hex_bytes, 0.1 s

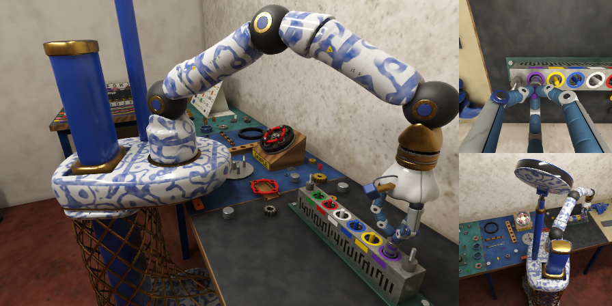R 313 371 422, 0 100 0, 16 0 99, 4, tips 0 -12 146, 8 4 146, -9 4 146. Base. Camera 509, -2 41 91, 100 4 0

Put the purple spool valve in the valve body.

800800800800800800FFF8008067F4813800803800800800800800800
